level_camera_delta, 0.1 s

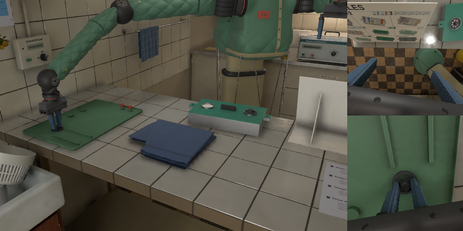R -514 565 1200, 0 100 0, -42 0 -91, 23. L 627 192 1199, 0 100 0, -74 0 67, 110. Base. Camera 589, 0 40 92, 100 0 0

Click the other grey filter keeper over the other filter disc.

R500500500500500500477 L500500500 B500500500
